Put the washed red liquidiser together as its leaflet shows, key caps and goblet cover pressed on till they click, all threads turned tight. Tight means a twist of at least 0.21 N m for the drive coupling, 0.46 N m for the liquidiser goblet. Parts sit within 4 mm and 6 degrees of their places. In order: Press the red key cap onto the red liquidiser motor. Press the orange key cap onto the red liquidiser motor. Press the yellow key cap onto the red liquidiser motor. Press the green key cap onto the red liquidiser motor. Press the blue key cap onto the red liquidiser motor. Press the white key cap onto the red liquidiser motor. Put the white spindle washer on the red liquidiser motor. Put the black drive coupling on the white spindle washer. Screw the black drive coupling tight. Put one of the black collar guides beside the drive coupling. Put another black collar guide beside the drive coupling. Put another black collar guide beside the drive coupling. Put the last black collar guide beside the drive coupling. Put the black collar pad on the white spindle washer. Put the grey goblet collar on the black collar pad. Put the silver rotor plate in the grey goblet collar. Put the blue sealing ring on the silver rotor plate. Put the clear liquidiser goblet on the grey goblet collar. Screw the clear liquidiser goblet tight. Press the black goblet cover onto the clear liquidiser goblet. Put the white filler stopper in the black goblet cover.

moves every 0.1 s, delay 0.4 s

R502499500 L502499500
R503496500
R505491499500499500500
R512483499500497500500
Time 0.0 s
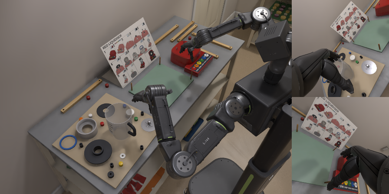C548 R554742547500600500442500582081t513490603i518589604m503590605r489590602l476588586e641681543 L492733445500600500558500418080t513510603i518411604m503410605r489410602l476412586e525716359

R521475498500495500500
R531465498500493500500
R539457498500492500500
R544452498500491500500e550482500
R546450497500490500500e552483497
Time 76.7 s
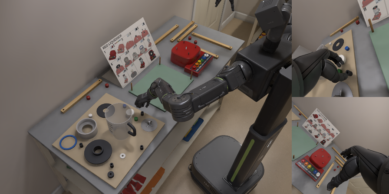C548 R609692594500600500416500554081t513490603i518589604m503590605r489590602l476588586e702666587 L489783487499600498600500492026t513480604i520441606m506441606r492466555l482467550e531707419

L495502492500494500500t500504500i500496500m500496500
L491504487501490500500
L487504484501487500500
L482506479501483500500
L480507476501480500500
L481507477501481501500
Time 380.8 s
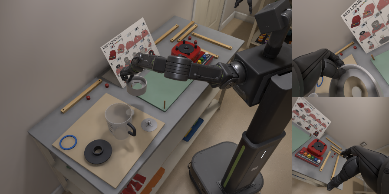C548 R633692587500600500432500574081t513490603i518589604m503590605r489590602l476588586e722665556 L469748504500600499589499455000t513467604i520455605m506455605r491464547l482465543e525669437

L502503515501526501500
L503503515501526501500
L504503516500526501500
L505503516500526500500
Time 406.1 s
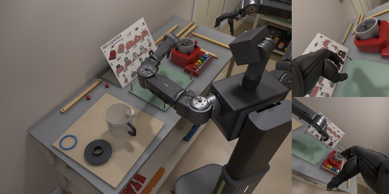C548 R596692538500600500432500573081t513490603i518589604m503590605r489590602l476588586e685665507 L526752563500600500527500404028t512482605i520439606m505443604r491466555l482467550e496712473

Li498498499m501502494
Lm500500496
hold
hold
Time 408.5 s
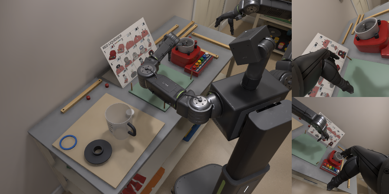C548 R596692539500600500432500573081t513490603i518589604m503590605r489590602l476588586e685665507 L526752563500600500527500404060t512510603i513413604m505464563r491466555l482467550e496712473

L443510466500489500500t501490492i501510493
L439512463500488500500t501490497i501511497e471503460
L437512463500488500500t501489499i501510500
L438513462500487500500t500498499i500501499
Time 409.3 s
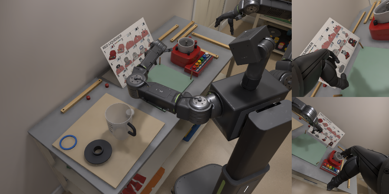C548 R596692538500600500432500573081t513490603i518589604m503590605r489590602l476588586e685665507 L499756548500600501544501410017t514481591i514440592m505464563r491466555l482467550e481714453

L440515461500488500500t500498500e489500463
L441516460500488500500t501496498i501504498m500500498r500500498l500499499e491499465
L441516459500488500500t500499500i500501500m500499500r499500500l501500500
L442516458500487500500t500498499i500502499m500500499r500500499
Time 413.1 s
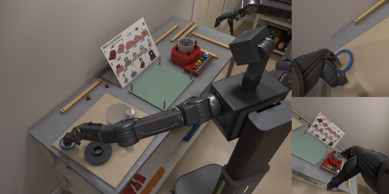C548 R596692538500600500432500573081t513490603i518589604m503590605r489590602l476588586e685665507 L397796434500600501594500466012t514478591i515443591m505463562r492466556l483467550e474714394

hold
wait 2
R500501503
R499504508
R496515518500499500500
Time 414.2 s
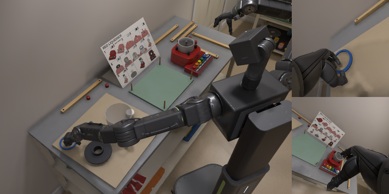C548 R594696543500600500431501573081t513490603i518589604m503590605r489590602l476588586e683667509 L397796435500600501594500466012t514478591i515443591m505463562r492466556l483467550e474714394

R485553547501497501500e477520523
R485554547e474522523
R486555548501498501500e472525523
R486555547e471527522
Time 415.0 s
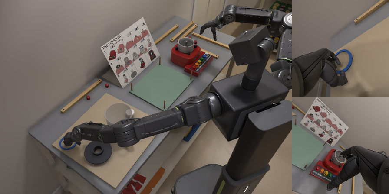C548 R585726571500600499427501569081t513490603i518589604m503590605r489590602l476588586e671677522 L397796435500600501594500466012t514478591i515443591m505463562r492466556l483467550e475714394

R488547538502499501500
R491539530
R495530519
R498522510
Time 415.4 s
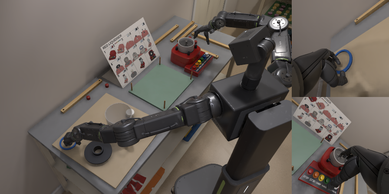C548 R580746588500600498426501568081t513490603i518589604m503590605r489590602l476588586e658690530 L397796435500600501594500466012t514478591i515443591m505463562r492466556l483467550e475713394

R500513503501500500500
hold
hold
R501500500
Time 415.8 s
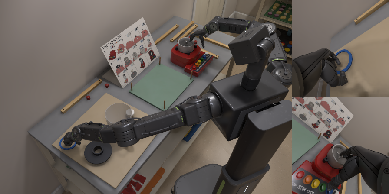C548 R577756596500600499426500567081t513490603i518589604m503590605r489590602l476588586e651697532 L397796435500600500594500466012t514478591i515443591m505463562r492466556l483467550e475713394

hold
hold
hold
R502505499
R502511498
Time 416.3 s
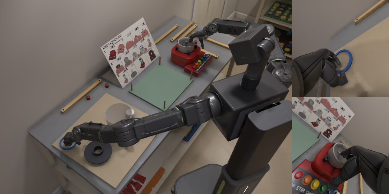C548 R577759596500600500426500567081t513490603i518589604m503590605r489590602l476588586e650700533 L397796435500600501594500466012t514478591i515443591m505463562r492466556l483467550e475713394

R503516497
R504516497
R504511497
R505506496
R505502496
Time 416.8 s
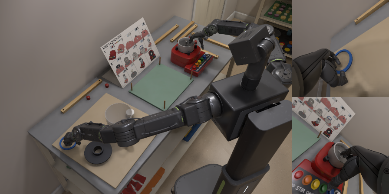C548 R577761596500600500426500567081t513490603i518589604m503590605r489590602l476588586e650700533 L397796435500600501594500466012t514478591i515443591m505463562r492466556l483467550e475713394

R506500495
R506500495
R506500495
hold
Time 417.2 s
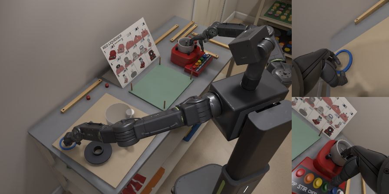C548 R578765595500600500426500567081t513490603i518589604m503590605r489590602l476588586e650702533 L397796435500600501594500466012t514478591i515443591m505463562r492466556l483467550e475713394

R503499498
hold
Ri500499501
hold
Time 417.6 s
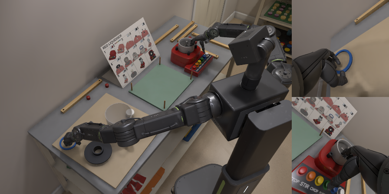C548 R579765594500600500426500567081t513490603i518590604m503590605r489590602l476588586e653702533 L397796435500600501594500466012t514478591i515443591m505463562r492466556l483467550e475713394

hold
R500499501i500499500
R498497502
R498491502i500501500e493495500
R499484501
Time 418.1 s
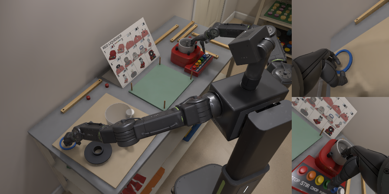C548 R579765594500600500426500567081t513490603i518588604m503590605r489590602l476588586e653701533 L397796435500600501594500466012t514478591i515443591m505463562r492466556l483467550e475713394

R501478498
R502476495
R505473488
R507468481
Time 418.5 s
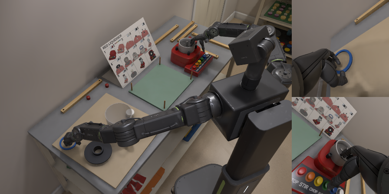C548 R579764595500600500426500567081t513490603i517586605m503590605r489590602l476588586e652701533 L397796435500600501594500466012t514478591i515443591m505463562r492466556l483467550e475713394

R511460471
R513454463500501500500e528467488 L501498499
R515449458e531465484
R515448455e530466482
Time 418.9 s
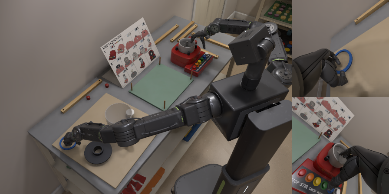C548 R579756593500600500426500567081t513490603i518588605m503590605r489590602l476588586e653697532 L397796435500600501594500466012t514478591i515443591m505463562r492466556l483467550e475713394

R516448455499502500500
R516447455
R516448455499502500500
R516448454499502500500
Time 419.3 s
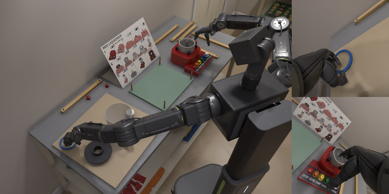C548 R582742582500600501426499568081t513490603i518588605m503590605r489590602l476588586e663687528 L397796435500600501594500466012t514478591i515443591m505463562r492466556l483467550e475713394

R515448454e521478479
R515448454499502499500e519478479
R515448454499502499500e517478478
R516449454499503499500
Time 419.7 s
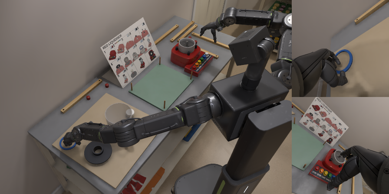C548 R587725568500600501428499569081t513490603i518588605m503590605r489590602l476588586e672678522 L397796435500600501594500466012t514478591i515443591m505463562r492466556l483467550e475714394

R516451456
R515454459499503500500
R512464467
R509474476499502500500
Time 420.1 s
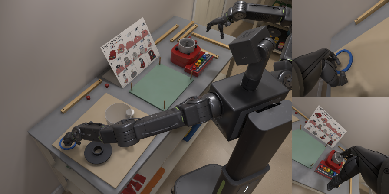C548 R592707552500600501430499571081t513490603i518588605m503590605r489590602l476588586e681670513 L397796434500600501594500466012t514478591i515443591m505463562r492466556l483467550e475714394

R506485485
hold
hold
hold
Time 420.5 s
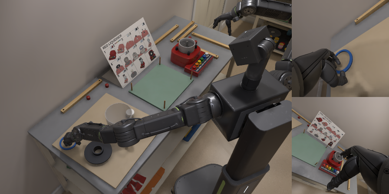C548 R595694540500600501432499573081t513490603i518588605m503590605r489590602l476588586e684666508 L397796434500600501594500466012t514478591i515443591m505463562r492466556l483467550e475714394

hold
L502505500
L503511501
L503516501
L503516501
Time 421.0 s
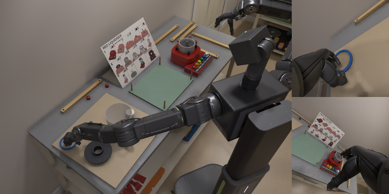C548 R596692538500600500432500573081t513490603i518588605m503590605r489590602l476588586e685666507 L397796435500600501594500466012t514478591i515443591m505463562r492466556l483467550e475714394

L502511500
hold
hold
hold
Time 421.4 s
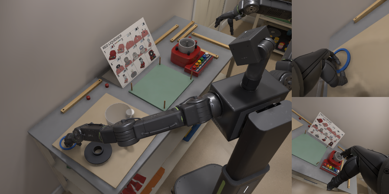C548 R596692538500600500432500573081t513490603i518588605m503590605r489590602l476588586e685666507 L397799435500600501594500466012t514478591i515443591m505463562r492466556l483467550e474715395

Li499500500
hold
Lt500495500i500505501
hold
hold
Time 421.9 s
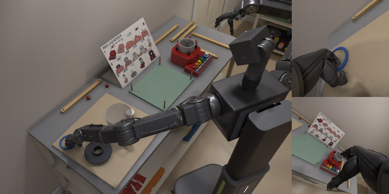C548 R596692538500600500432500573081t513490603i518588605m503590605r489590602l476588586e685666507 L397801435500600501594500466012t514478591i514443591m505463562r492466556l483467550e474717396

Li501505500
Li501506500
Lt500499500
Lt500498500i500505500
Lt500497500i500505500
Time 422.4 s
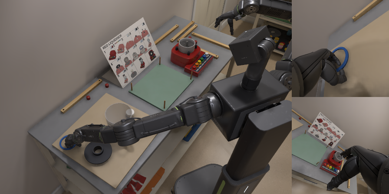C548 R596692538500600500432500573081t513490603i518588605m503590605r489590602l476588586e685666507 L397801435500600501594500466005t514473591i515447592m505463562r492466556l483467550e474717396

Lt500496500i500505500
Lt500501500i500501500
Lt501498498i501503498m500500499r500500499l500500499
Lt501495497i501505497m500500497r500500497l500500498
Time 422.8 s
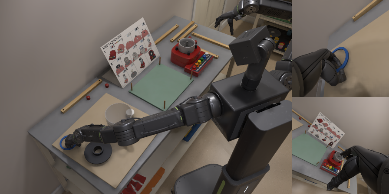C548 R596692538500600500432500573081t513490603i518588605m503590605r489590602l476588586e685666507 L397801435500600501594500466000t514471591i515453592m505464562r492466556l483467550e474717396

L501498499t501495497
L501496499m500500497l501500498
L501492499m500500497r500500498l501500498
L501489500t500495498r500500498
L502487500i501505498m500500497r500500498l500500498
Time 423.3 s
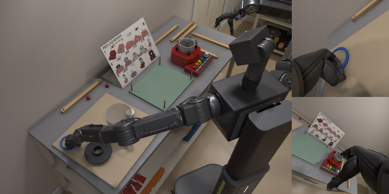C548 R596692538500600500432500573081t513490603i518588605m503590605r489590602l476588586e685666507 L397801435500600501594500466000t515470590i516454591m505463560r492466553l482467549e474717396

L502486500
L502487500m500500497r500500498l500500498
hold
hold
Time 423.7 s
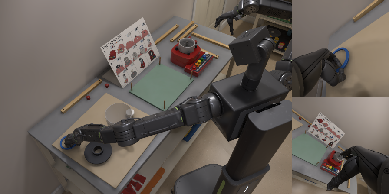C548 R596692538500600500432500573081t513490603i518588605m503590605r489590602l476588586e685666507 L397799435500600501594500466000t514470590i516454592m505463557r492467551l483467546e474715395

Li501505497m500499499r500499498l500499499
hold
L501499499
hold
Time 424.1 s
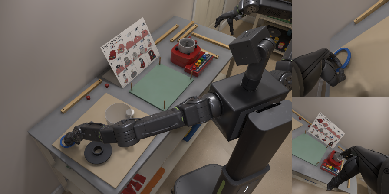C548 R596692538500600500432500573081t513490603i518588605m503590605r489590602l476588586e685666507 L397796435500600501594500466000t514470590i516454592m505463554r492467550l482467545e475714394

hold
L502493501t502496498m500500499r499499499l500499499
L502488504
L504481515500501500500
L507478527500503500500
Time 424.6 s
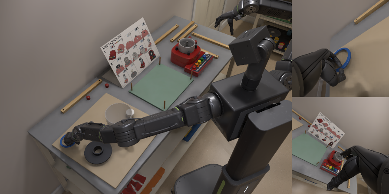C548 R596692538500600500432500573081t513490603i518588605m503590605r489590602l476588586e685666507 L397796435500600501594500466000t514470590i516454592m505462553r492466548l482466544e475714394

L510474543500506500500
L513471554500508500500
L517469562500509500500
L521469564500510500500
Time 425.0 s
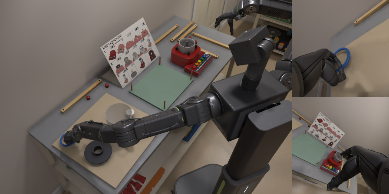C548 R596692538500600500432500573081t513490603i518588605m503590605r489590602l476588586e685666507 L398793437500600500594500466000t515471590i516454592m505462552r491465547l482465543e475712393

L527471563500511501500
L534473560500513501500
L543476556500514500500
L550479552501515500500
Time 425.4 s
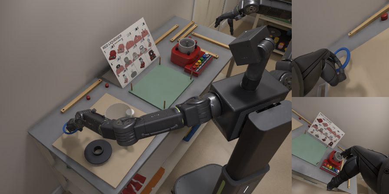C548 R596692538500600500432500573081t513490603i518588605m503590605r489590602l476588586e685666507 L401785452501600500591500459000t515471590i516455592m505462552r491465547l482465543e474713395

L555482549501516500500
L558484545501516500500
L561486542500516500500
L564487540500516499500
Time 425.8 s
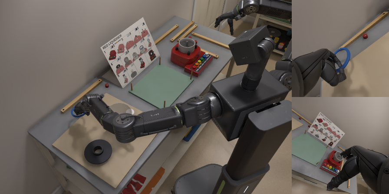C548 R596692538500600500432500573081t513490603i518588605m503590605r489590602l476588586e685666507 L413776474500600500584500446000t515471590i516455592m505462552r491465547l482465543e473713400

L566489538500517499500e497501514
L566490537500517499500
L567491535500517499500
L568491533500517499500
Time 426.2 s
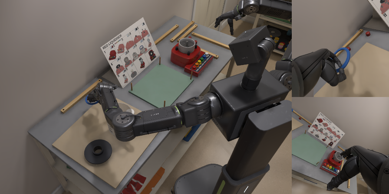C548 R596692538500600500432500573081t513490603i518588605m503590605r489590602l476588586e685666507 L428771487499600500575501434000t515471590i516455592m505462552r491465547l482465543e473713401

L566492531500516500500
L562493529501516500500
L551495523500513500500
L538496516500510499500
